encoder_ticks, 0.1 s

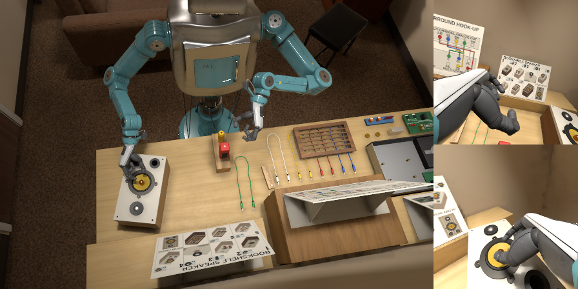R joints 4 45 -1 114 16 -58 96, 522 -393 1027, 61 39 -69, 55 -84 2, 17, tips 16 24 124, 16 69 125, 6 44 65. L joints 69 37 -61 132 30 -79 125, 475 29 1209, 30 -76 -58, -93 -38 1, 29, tips 16 -14 110, 17 -72 108, 6 -44 74. Torso joints 402. Base. Camera 922 -166 2238, -37 9 -92, 15 99 4
2095,2563,2032,3350,2231,1385,3141,17,16,24,124,16,69,125,6,44,65,2832,2474,1348,3550,2388,1152,3466,29,16,-14,110,17,-72,108,6,-44,74,402,0,0,2048

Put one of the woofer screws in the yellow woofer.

2023,2647,2101,3382,2378,1467,3094,20,15,22,124,16,71,125,6,43,72,2810,2540,1320,3530,2401,1271,3347,16,17,-25,107,17,-67,108,6,-43,74,402,0,0,2048
